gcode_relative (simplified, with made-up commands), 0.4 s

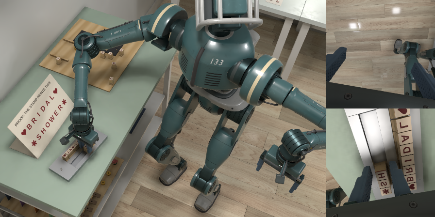R 506 -242 40, 1 0 -100, 11 -99 0, 30. L 296 433 302, 0 0 -100, 0 -100 0, 110. Base. Camera 1044 499 1456, -50 -35 -79, -63 78 5

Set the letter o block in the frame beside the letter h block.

T1 G91 G1 X-9.7 Y-4.5 Z25.0 A0.2 B0.5 C-0.5 S30.0
